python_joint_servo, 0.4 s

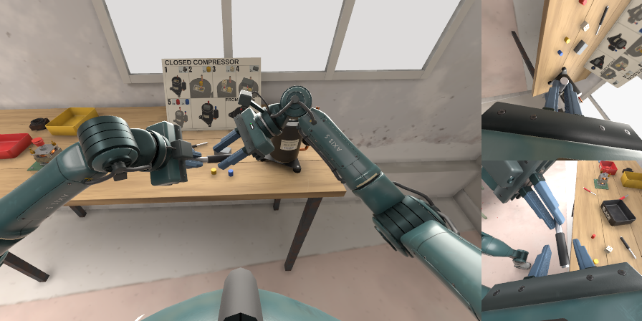R joints 54 14 -41 85 -93 83 -62, 489 47 199, -11 79 -60, 93 29 21, 43. L joints 46 41 -44 131 -136 83 -22, 465 103 208, 62 -37 -69, 78 17 61, 12. Torso joints 390. Base. Head 0 42. Camera 113 0 524, 74 0 -67, 0 -100 0
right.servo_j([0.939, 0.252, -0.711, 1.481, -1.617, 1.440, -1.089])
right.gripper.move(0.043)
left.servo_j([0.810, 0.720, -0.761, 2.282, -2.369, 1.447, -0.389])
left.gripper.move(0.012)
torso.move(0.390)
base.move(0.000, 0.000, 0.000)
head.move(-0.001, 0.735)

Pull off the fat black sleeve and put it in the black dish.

right.servo_j([0.938, 0.247, -0.715, 1.480, -1.623, 1.435, -1.087])
right.gripper.move(0.003)
left.servo_j([0.809, 0.720, -0.761, 2.283, -2.369, 1.446, -0.389])
left.gripper.move(0.000)
